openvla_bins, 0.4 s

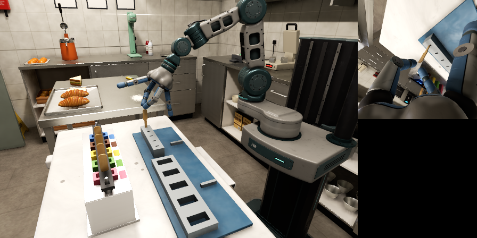R -134 -61 854, -54 83 11, 40 37 -84, 12, tips 0 -15 158, 124 0 138, 0 15 157, -124 0 138. Base. Camera 1297, 0 -91 -41

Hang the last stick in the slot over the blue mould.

128 144 135 129 125 127 19 128 128 128 128 128 128 128 128 128 128 128 128 128 128 128
